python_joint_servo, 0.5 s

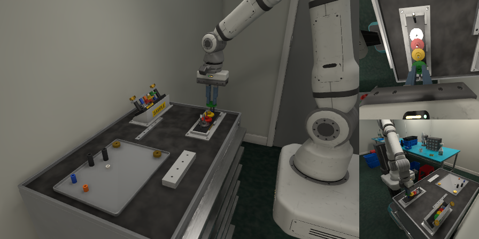R joints 19 9 121 0 50 -108, 449 -132 84, 0 0 -100, 100 -2 0, 14. Torso joints 517. Base. Camera 207 726 457, 36 -81 -46, -92 -40 -2
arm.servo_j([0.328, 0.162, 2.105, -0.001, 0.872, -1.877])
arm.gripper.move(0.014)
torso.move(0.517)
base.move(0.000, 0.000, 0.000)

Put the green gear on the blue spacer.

arm.servo_j([0.329, 0.181, 2.124, 0.000, 0.834, -1.878])
arm.gripper.move(0.000)
